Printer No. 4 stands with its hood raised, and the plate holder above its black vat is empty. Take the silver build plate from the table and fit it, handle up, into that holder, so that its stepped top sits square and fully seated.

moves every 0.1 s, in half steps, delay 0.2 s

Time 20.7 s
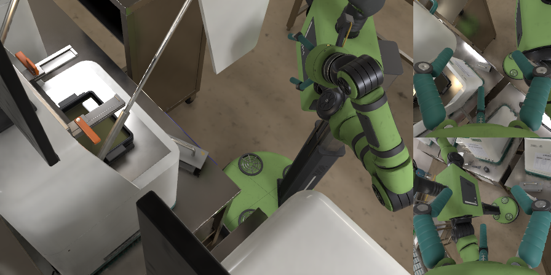C561 R554690497517559421402509485102e573713571 L572690409480565573596499527102e620704336

hold
R500506500 L500506500
R500518500e500518500 L500518500e500518500
R500538500e500538500 L500538500e500538500
R500556500e500554500 L500556500e500556500
R498566500e502562502 L500566500e498564498
R498564500e502560502 L498564500e496564497
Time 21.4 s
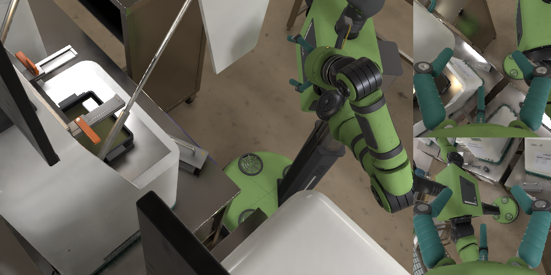C561 R554693497517559421401509485102e574715572 L572693409480565573596499527102e620706336

R500560500e502558502 L500560500e498560498
R500548500e498552498 L500548500e502548502
R502532500e497538495 L500532500e505532505
hold
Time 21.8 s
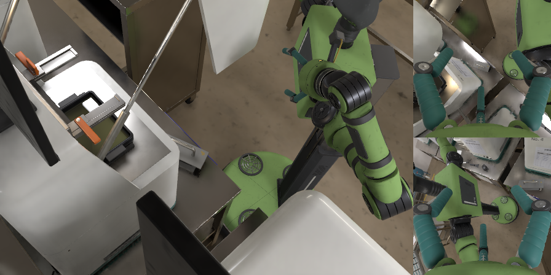C561 R554703497517559421401509485102e574725572 L572704409480565573596499527102e619717335

hold
R500500500
hold
hold
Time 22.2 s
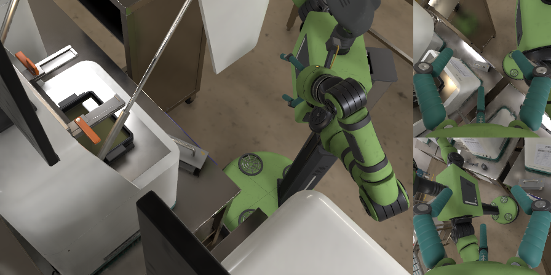C561 R554707497517559421401509486102e573730571 L572707409480565573596499527102e620721336

L496512501500496492500
L491526504498492481500
L485546505496484467500
L478562506496476456500
L476576505498470449500
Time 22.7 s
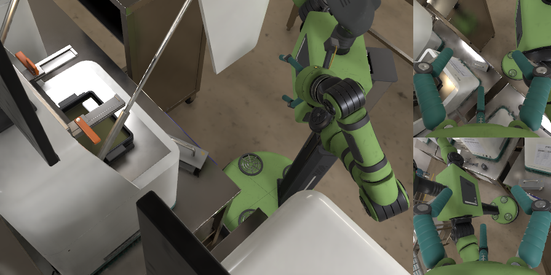C561 R554707497517559421401509485102e573730571 L572709409482566573596495529102e620721336

L477584504500466447500
L477590504503464445500
L475594501502462447500
L475598503505462446500
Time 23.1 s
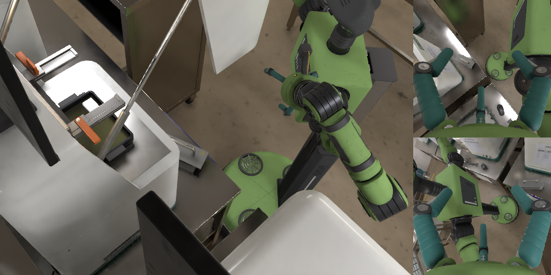C561 R554707497517559421401509485102e573730571 L568721410490571570585470543102e619721336

L473602505505464446500
L472610507507464444500e486530489
L470618506509466445500e487526491
L474624507513468447500e493524493
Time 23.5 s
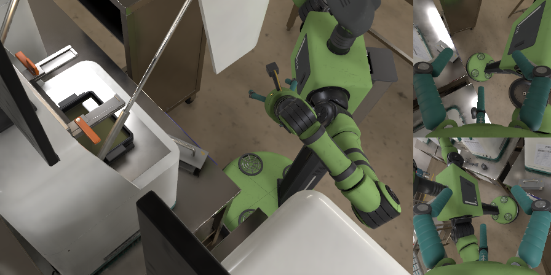C561 R554707497517559421401509485102e573730571 L564737411497570571561445557102e616727333

L478628508518472451500e495522493
L484630511526476454500e491522494
L489630512531480459492
L495630517534480464500
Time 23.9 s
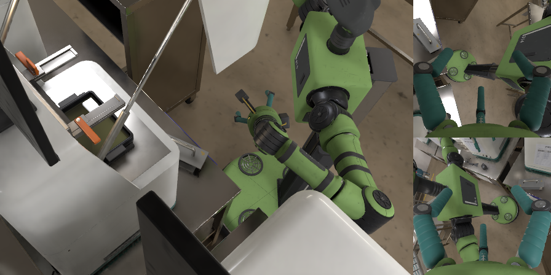C561 R554707497517559421401509485102e573730571 L559757412505564576529426560102e614731332

L500630520536480471486
L501630527534476474500
L500628531531472480493
L496628538524466482500
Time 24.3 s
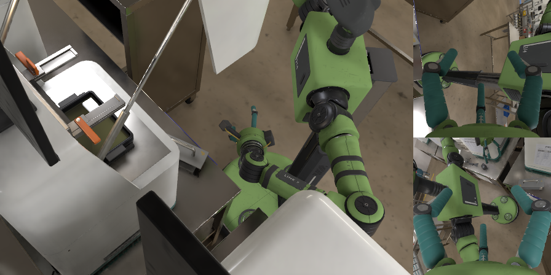C561 R554707497517559421401509485102e573730571 L557779415509546589504411546087e611737330

L493626544517462485493
L489624553507460485500
L484618560501460484492
L478612569495458483500
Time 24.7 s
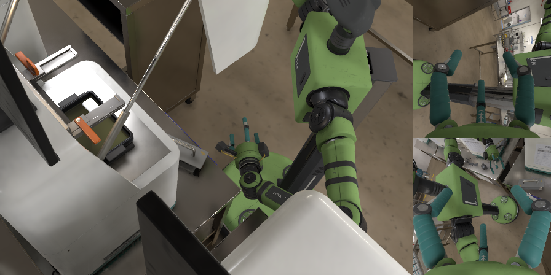C561 R554707497517559421401509485102e573730571 L557801421496529595487405529073e606748329

L471604574491458482493
L467596575489456484500
L463586574487458485493
L462576570486458487500
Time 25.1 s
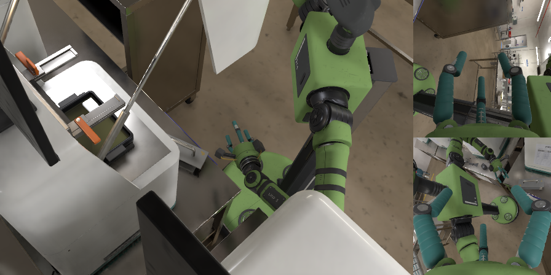C561 R554707497517559421401509485102e573730571 L553821432477531592471407524058e600765330

L460566565484458489500
L457558561482456490497
L456552555479456494500
L458546549476456497500
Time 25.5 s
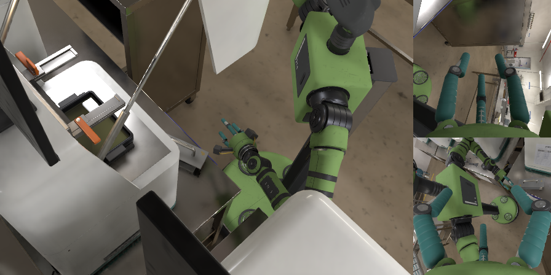C561 R554707497517559421401509485102e573730571 L547835444459540582458412522050e597786338

L459542541473458501500
L460536535469458504500
L462534527466458505500
L465530520462456507500
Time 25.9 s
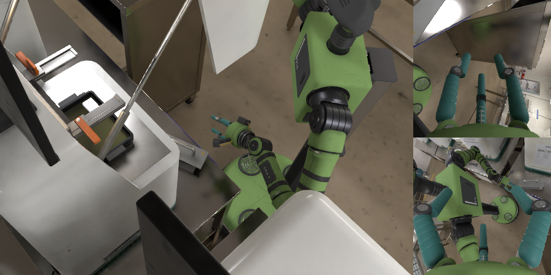C561 R554707497517559421402509485102e573730571 L540843453442551564450416522048e596804351

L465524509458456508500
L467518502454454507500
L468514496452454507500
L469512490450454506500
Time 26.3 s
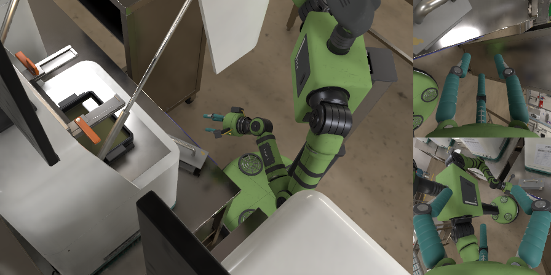C561 R554707497517559421402509485102e573730571 L534849457428559536447419526048e597818369

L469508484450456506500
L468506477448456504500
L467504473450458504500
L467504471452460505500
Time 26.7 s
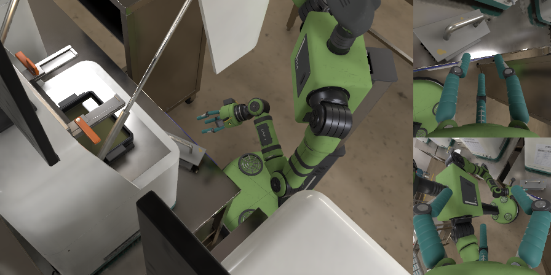C561 R554707497517559421401509485102e573730571 L529851455421562499442426534047e595825390

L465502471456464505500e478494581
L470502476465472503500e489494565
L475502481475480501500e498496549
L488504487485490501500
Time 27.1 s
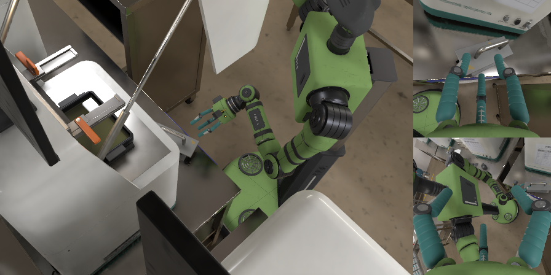C561 R554707497517559421401509485102e573730571 L523852451424554464435435539047e590825406

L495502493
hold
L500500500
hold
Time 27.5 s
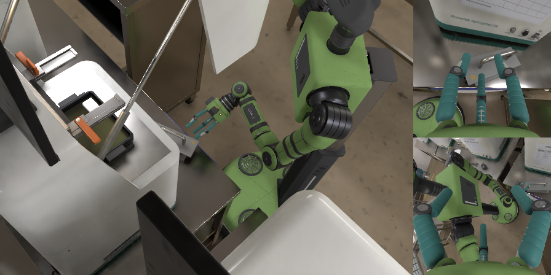C561 R554708497517559421402509485102e573730571 L520852448428549451431440541047e590825412

L498502502
L487506504498500500500
L474510507498500502500
L454516513495498505500
L444522517495498507500
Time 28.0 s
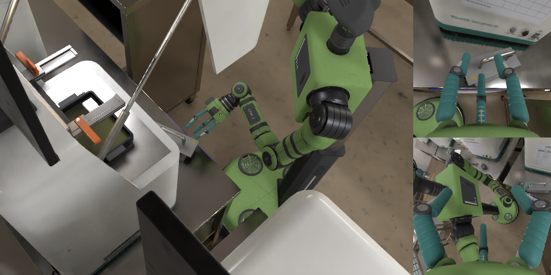C561 R554707497517559421401509485102e573730571 L520852448428549451432440541047e590825412

L437524518495498507500
L440526513495498505500e456476534
L446522505497498505500e454476524
L453520499497500505500e458478516
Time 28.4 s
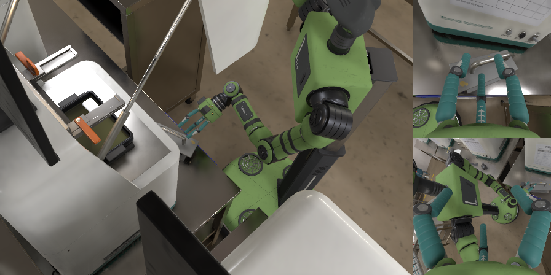C561 R554707497517559421401509485102e573730571 L511856450427544448433439542047e585822418

L459520492
L462520488
L466518487500500500500
L474514489
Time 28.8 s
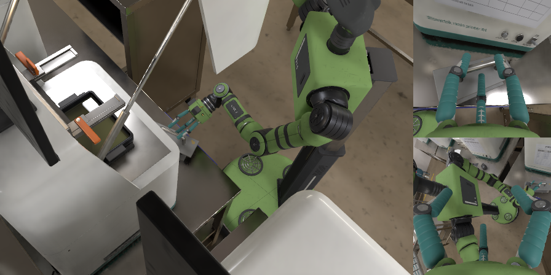C561 R554707497517559421401509485102e573730571 L503859450426541447435438543047e578819422

L483508493
hold
hold
L500500500500500500460
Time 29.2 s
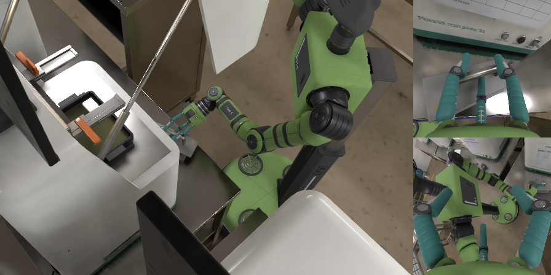C561 R554708497517559421401509485102e573730571 L498862448426541446435438543048e575817423

L500500500500500500460
L500500500500500500460
L500500500500500500469
hold
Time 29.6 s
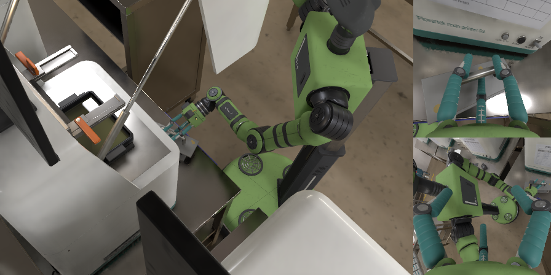C561 R554707497517559421401509485102e573730571 L497862448426541446435438543031e575817422

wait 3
L502484502
L502466502500502500500
L505438507500506500500
L508414512500510502500
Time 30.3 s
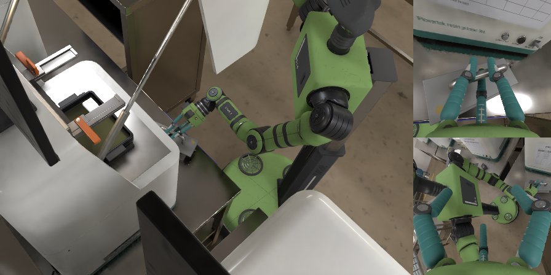C561 R554707497517559421401509485102e573730572 L497862448426541447435438543021e575817422

L516390520500516502500
L521378529499522504500
L517366536499526504500
L510366543499528504500
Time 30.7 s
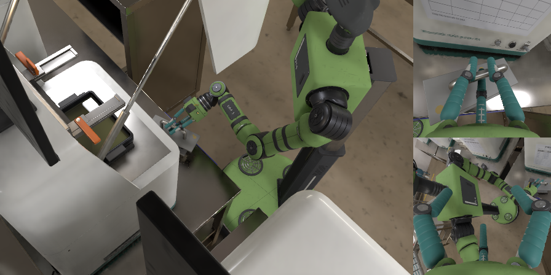C561 R553708497517559421402509485102e573730571 L499851450424542451436439546021e575819417

L495366544499524504500
L481368543500520502500
L465368542502516502500
L455370540502512502500
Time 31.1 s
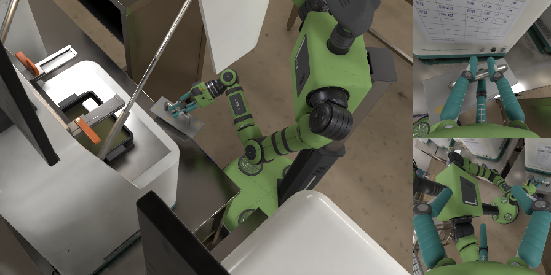C561 R553707497517559421402509485102e573730571 L501829456417542463444439556021e573818413

L448372536502510502500e438446536
L445376530500508502500e438438536
L444374524500508502500
L445374520502510502500
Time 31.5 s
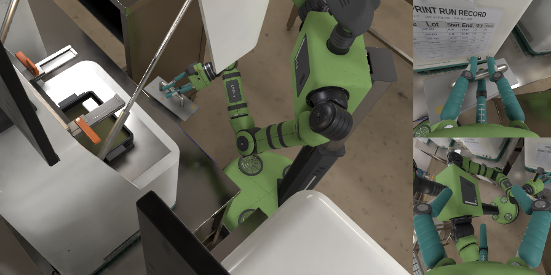C561 R553708497517559421402509485102e573730571 L494808463414541470449438560021e564811419

L449372512502510502500
L450370506502510502500
L454368495500508502500
L456370485500508502500
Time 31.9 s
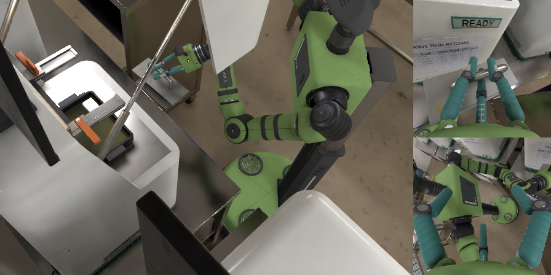C561 R553708497517559421402509485102e573730572 L484788466413541474452438562021e554800424

L460378474
L462388466502506502500
L462400454
L462410445500504502500
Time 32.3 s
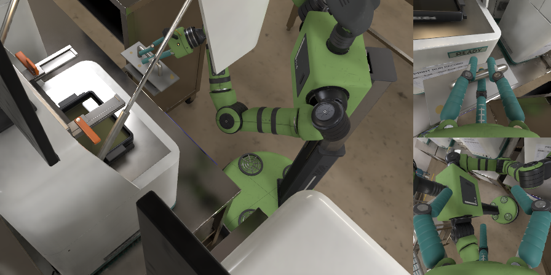C561 R553708497517559421402509485102e573730572 L475767464412541478455438565021e546787426

L460420435500504502500
L459430429500504502500
L460434423500504502500
L463434421500504502500
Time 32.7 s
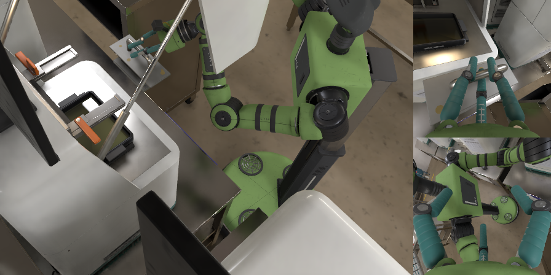C561 R553708497517559421402509485102e573730572 L468752456411541480457438566021e541778422

L469428422
L478422428
L486414436
L495406444500498500500
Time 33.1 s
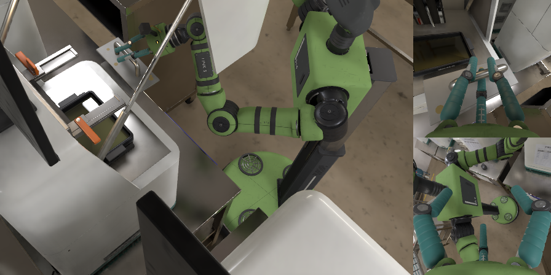C561 R553708497517559421402509485102e573730572 L461742443410541483459438567021e537772415

L501398453500496500500
L506396458502494500500
L509400463
L511408467502496502500
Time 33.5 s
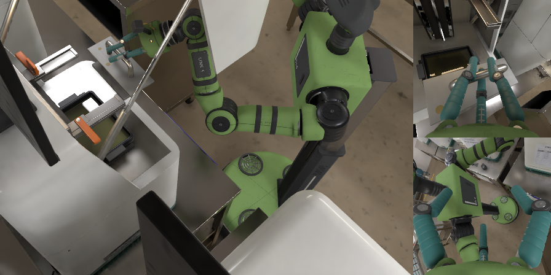C561 R553708497517559421402509485102e573730572 L459727432411541482458438567021e535761411

L511424474
L508444479500498502500
L506466489
hold
